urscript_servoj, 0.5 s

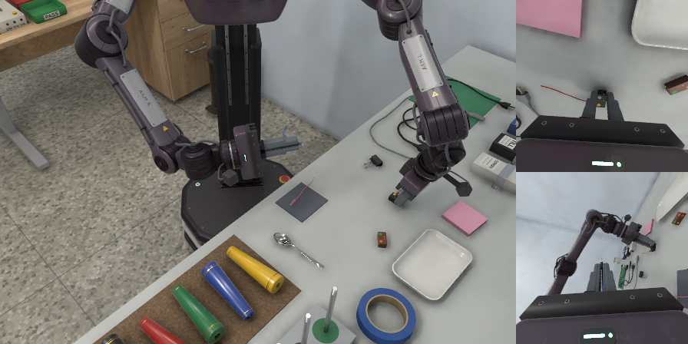R joints 73 18 -126 62 57 42 -7, 534 98 205, -6 99 12, 28 13 -95, 4. L joints 79 28 -115 28 -77 30 -49, 555 378 24, -19 -15 -97, 64 -77 -1, 17. Torso joints 763. Camera 1262 -36 850, -71 6 -70, 8 100 0
servoj([1.2662, 0.3206, -2.2049, 1.0841, 0.9874, 0.7367, -0.1178]) # right
rq_move(246) # right
servoj([1.3726, 0.4914, -2.0078, 0.4915, -1.3380, 0.5296, -0.8475]) # left
rq_move(215) # left
set_torso([0.763])

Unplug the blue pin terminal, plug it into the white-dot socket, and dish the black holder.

servoj([1.2652, 0.3200, -2.2043, 1.0823, 0.9874, 0.7375, -0.1173]) # right
rq_move(254) # right
servoj([1.5155, 0.6356, -2.0789, 0.6998, -1.2983, 0.7716, -0.6978]) # left
rq_move(254) # left
